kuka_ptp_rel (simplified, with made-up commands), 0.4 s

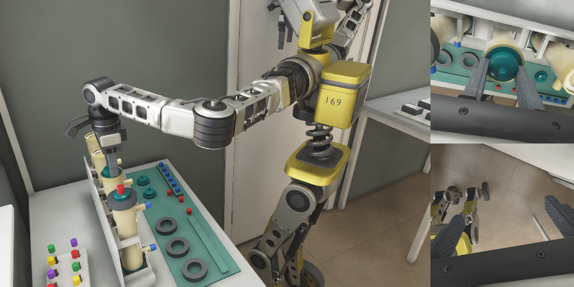R joints 8 120 25 122 -51 101 -148, 275 -318 1226, 3 -7 -100, 13 -99 7, 110. L joints 77 93 -72 86 -90 95 -124, 337 576 1040, 1 1 -100, 89 -45 0, 36. Torso joints 464. Base. Camera -291 1003 1503, 50 -72 -48, -82 -58 1

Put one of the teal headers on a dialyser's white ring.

L: PTP_REL {A1 -0.05, A2 0.02, A3 -0.04, A4 0.04, A5 0.03, A6 -0.08, A7 0.01}
L: GRIP(24.6)
